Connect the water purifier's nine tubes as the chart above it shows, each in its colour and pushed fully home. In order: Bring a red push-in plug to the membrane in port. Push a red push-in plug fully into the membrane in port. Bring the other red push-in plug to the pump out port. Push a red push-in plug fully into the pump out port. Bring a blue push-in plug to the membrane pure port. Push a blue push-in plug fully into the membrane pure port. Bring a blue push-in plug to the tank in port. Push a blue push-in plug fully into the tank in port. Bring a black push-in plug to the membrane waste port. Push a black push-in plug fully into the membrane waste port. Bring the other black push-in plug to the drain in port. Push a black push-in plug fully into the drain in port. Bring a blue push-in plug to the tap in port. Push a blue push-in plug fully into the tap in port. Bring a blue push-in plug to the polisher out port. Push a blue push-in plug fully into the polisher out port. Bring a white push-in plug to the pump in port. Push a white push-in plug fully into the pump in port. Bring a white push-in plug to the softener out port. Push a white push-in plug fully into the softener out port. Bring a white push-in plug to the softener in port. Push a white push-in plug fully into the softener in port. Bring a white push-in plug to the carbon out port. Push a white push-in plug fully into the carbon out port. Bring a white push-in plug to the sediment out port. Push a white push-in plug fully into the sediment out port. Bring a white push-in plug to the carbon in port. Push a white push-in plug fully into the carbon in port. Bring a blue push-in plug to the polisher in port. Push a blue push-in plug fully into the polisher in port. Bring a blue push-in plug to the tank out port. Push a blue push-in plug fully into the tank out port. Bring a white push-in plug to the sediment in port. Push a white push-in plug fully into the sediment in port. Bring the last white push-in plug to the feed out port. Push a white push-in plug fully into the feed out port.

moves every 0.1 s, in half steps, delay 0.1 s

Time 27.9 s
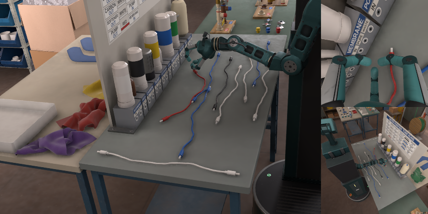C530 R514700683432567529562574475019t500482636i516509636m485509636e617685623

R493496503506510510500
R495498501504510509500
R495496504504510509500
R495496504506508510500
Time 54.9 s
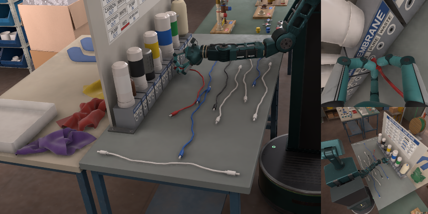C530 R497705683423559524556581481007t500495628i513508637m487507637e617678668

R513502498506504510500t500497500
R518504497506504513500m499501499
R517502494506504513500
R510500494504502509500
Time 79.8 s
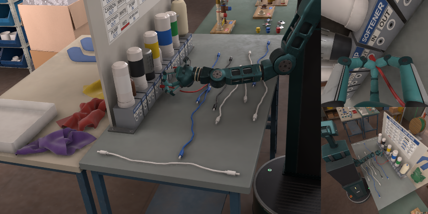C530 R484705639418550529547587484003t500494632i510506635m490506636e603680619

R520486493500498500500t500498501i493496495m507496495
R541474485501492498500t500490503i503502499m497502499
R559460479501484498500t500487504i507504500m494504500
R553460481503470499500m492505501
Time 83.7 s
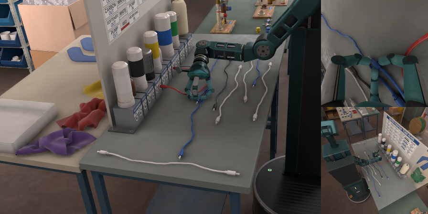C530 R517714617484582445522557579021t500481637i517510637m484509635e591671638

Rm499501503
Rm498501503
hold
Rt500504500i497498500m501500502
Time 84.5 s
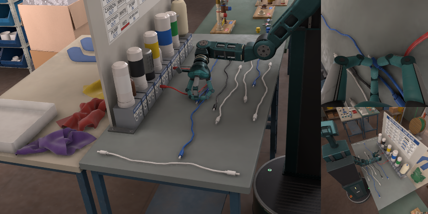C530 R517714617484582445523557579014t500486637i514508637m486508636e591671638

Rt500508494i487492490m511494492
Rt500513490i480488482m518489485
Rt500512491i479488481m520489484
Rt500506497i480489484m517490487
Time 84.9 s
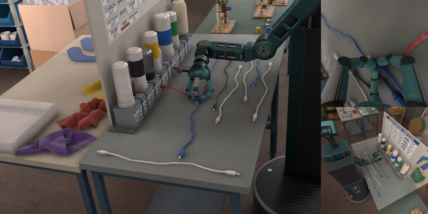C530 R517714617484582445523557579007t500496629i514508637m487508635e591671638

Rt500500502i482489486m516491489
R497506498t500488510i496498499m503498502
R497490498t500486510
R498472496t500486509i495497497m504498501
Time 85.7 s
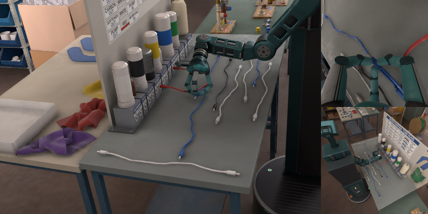C530 R517707616484582445522557579013t500486638i513508639m487508639e591672638

R500500500i493496495m507496495
hold
Rt500501499i492496494m507496494
Rm508496494
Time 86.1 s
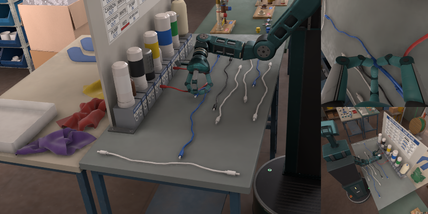C530 R517706617484582445522557579012t500488636i513508639m487507639e591671638

Ri491495493m508495493
hold
Ri491495492m509495492
Ri490494492
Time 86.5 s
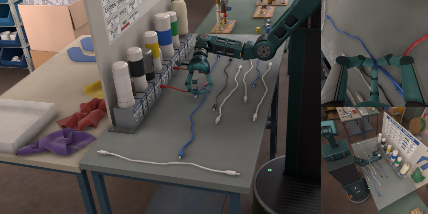C530 R517706617484582445522557579011t500488636i513507638m487508639e591671638

Rm510494492
R500498500500502500500i489494492m510494492
R499492513498510499500i489494491m511494491
R496486530496520500500t500500501
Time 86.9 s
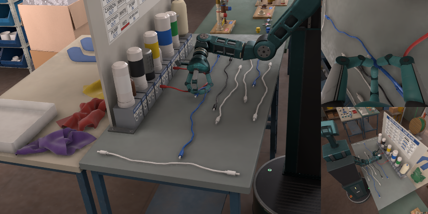C530 R517706617483582445523557578011t500488636i513507638m487508638e591672638

R495480548493532503500i488493490m512493490
R495478562491542504500
R499480569491548504500
R498486571491550504500i487493490m513493490
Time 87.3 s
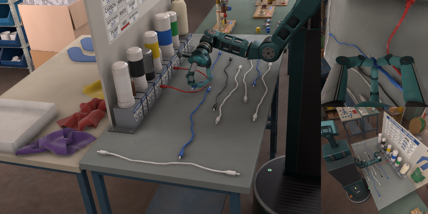C530 R515702628468578447541562567011t500488636i513507638m487508638e598675639

R498490571492550502500i487492489m513492489
R498490571492550502500
R499490572493550500500i486492489m514492488
R499492572493550500500i486492488
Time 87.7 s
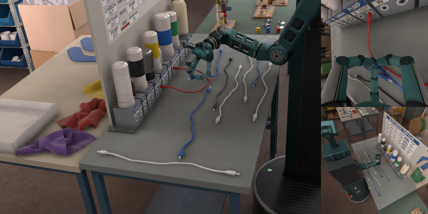C530 R514699643449575457561566543011t500488636i513507638m487508638e607679639

R500492570490550501500t500500501i485492488m515492487
R501494568488550500500i485491487
R500494570486550501500m515491486
R500496570485548502500i484491487
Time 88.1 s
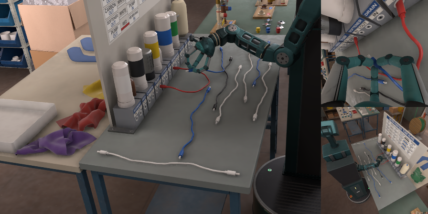C530 R514697659436572472572568513011t500488637i513507638m487507638e613682638

R502498567483548501500m516491486
R503500565480546502500i484491486
R504506563477544503500m516491485
R503516562474544505500i483490485m517490485
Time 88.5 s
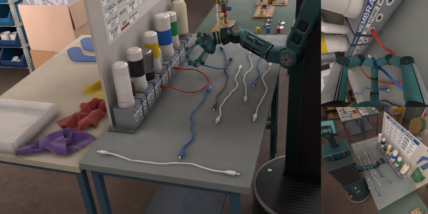C530 R514697674428568486569569479011t500488637i513507638m487507638e617683637

R490530559475540506500
R474544555477532507500m517490484
R461544542484522504500i482490484
R457536530490512501500m518490484
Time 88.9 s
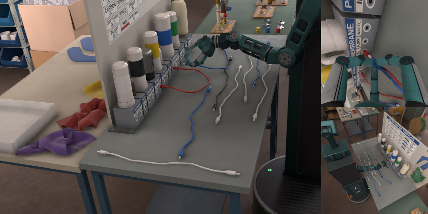C530 R511704686422562493557565449011t500488637i513507638m487507637e616683638

R470520515m518490483
Ri481489483
Rt500501500m519489483
hold
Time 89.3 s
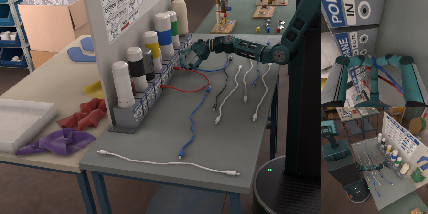C530 R506707689422562494555564446011t500488637i513507638m487507637e611680641

Ri481489482m519489482
Ri480489482
Rm520489482
R500500500i480488481m520488481
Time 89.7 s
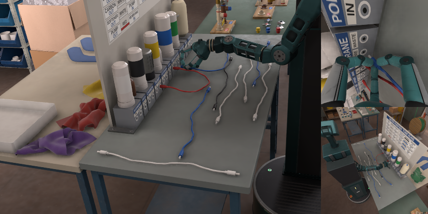C530 R506708689422562494555564446011t500488637i513507638m487507637e611681641

hold
Ri479488480
R493494508t500501499m521488480
R485488514501498498500
R486488515501496498500i479488479
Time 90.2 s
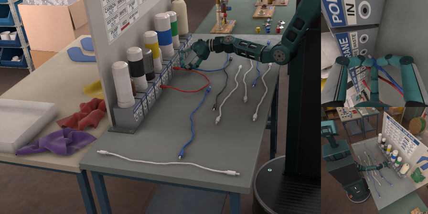C530 R505707690422562494555564446011t500488637i513507638m487507637e611680641

Ri478487479
R497498501m522487479
Ri478487478
R497500501m522487478
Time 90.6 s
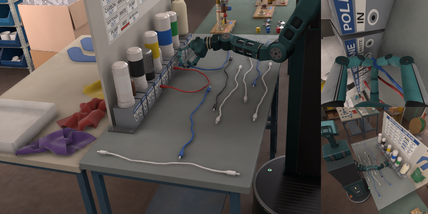C530 R504706692423563493557563447011t500488636i513507637m487507637e609679644

R496500502
R493500503i477487477m523487478
R495500501
Rm523487477
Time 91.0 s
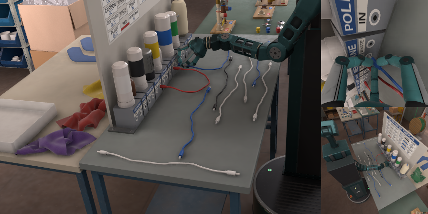C530 R503706692423563493557563447011t500488636i513507637m487507637e608678644

R497498501t500502500i477486476
Rm524486477
Rm524486476
Rt500502500
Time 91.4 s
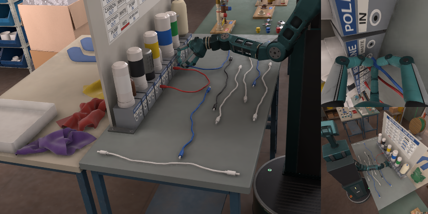C530 R502706692423563493557563447011t500488636i513507637m487507637e607678644

R497498501502504508500i476486475
R497498501504510516500
R498498499507512520500
R497496501507512520500
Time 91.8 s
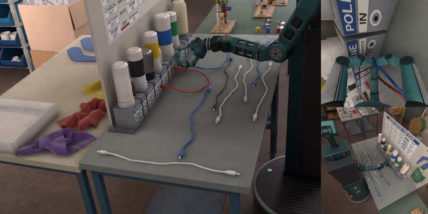C530 R502706692419559496551567446011t500488637i513507637m488507637e609679643

R493498503503510514500
R490496506
R490496506502502501500
R492496505
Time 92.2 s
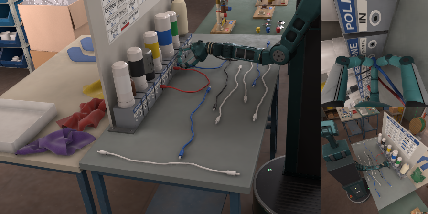C530 R501705692414551503541573445010t500488637i513507637m488507637e610680641

hold
hold
hold
R495496504t500497499i480488477m520489478
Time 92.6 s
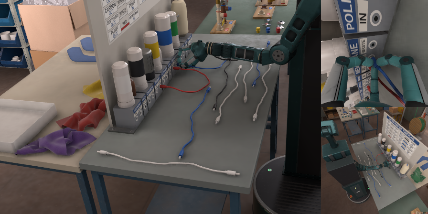C530 R501706692414551504541573446010t500488637i513507637m488507637e610680641

R496498502t500494499i482490478m517490479
R497498501t500493499i483490478m516491479
Rt500496501i483490480
Rt500495502i484491482m515491483
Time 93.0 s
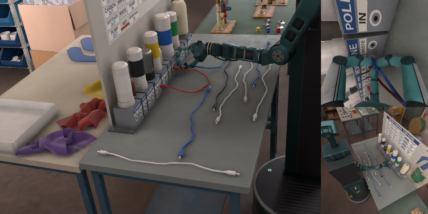C530 R501706692414551504541573446013t500484634i512507633m488507633e610680641

Ri485491484m514492485
R505496499502502504500t500495503i485492485m514492486
R509496496502502508500t500495503i486492486m513492487
R515500495504504509500t500496503i486492487m513493488
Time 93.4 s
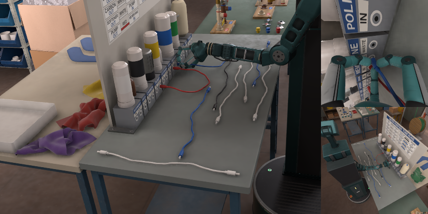C530 R501705692413549505539575446015t500482636i513507633m488507633e610680640

R519500495504504509500i487492488m512493489
Rt500501500m512493490
Rt500502499i488493490m511494491
Rt500502498i489493491m510494492
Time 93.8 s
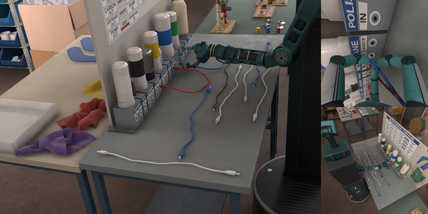C530 R503705692411544508534578447016t500479638i512507632m488507632e612682638

Ri489494492m510494493
Rt500501499i490494493m509495494
Ri490494494m508495495
R504500498i491495495m508496496
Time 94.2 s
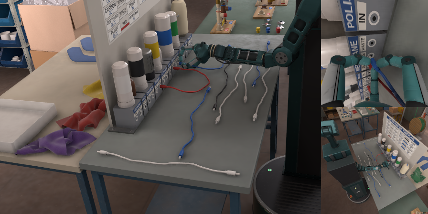C530 R503705692411545508534577447015t500481636i512507632m488507632e613682638

Ri492495496m507496497
Ri492496496m506496497
R500500500i493496497m506497498
Ri494497497m505497498
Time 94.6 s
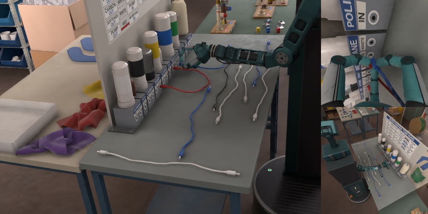C530 R503705691411545508534577447015t500481636i512507634m487507634e613682638

Ri495497497m505497498
Ri495497497m504498498
Rt500501500i495497498m504497499
Rt500505500i500500501m500500501
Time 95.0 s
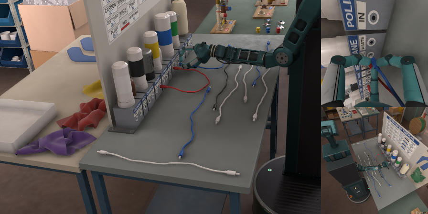C530 R504705691411545508534577447016t500481636i512507635m487508635e613682638

Rt500505500i501501501m499501501
Rt500505500
Rt500505500
Rt500501499i497498498m504498498
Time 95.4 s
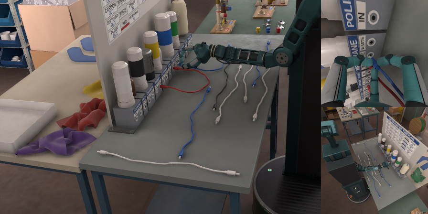C530 R504705691411545508534577447014t500487636i514508636m485509637e613682638

Rt500507494i488493491m512493491
Rt500512489i480489483m520488483
Rt500515487i477487479m523487478
Rt500513490
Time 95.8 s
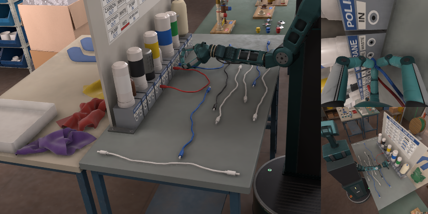C530 R504705691411545508534577447009t500491633i512507635m487508636e613682638

Rt500511493i477487478
R496500502t500509496i477487477m523487476
R493500503t500507498i477487476m524487475
R489500503t500504501
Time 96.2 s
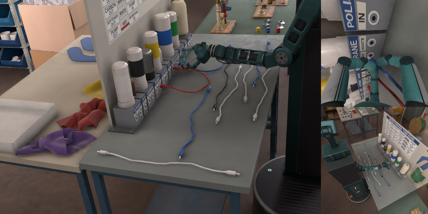C530 R503705692411545508534577447005t500497627i512507636m487508636e613682638

R488498505t500499505i476487475m524487474
R488498505t500501502i479488478m522487478
R488498505t500499503i480488480m521488480
R489498503t500498504i481489482m520489482
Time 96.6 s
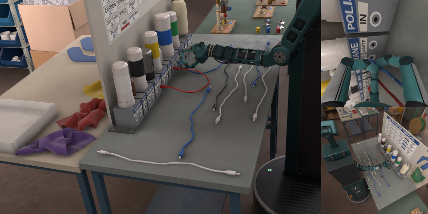C530 R501705692411545508534577447003t500501624i511506636m487507636e611681639

R492498502t500497506i482490484m518489484
R492500502t500496506i483490484
Ri483490485m518490485
Rm517490485
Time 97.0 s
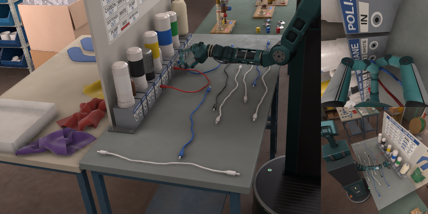C530 R501705693411545508534577447003t500502623i511506635m488507635e610680640

Ri484491485
Rt500496506
Rt500499504i480488480m521488480
Ri479488479m522487479
R491498504t500500503
R486498503
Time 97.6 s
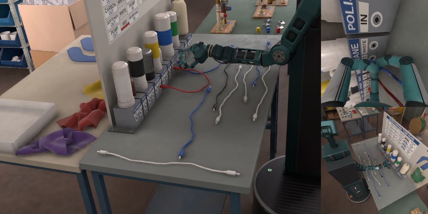C530 R501705693411545508534577447002t500501624i511506635m488507635e610680640

R486498503
Rt500499504
R490500501
hold
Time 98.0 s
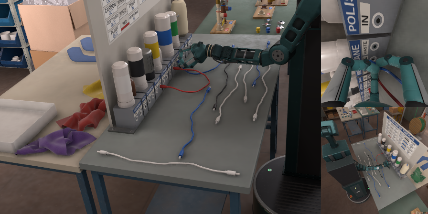C530 R500705693411544508534577447003t500502623i511506635m488507635e609680641

Rt500498505
hold
hold
hold
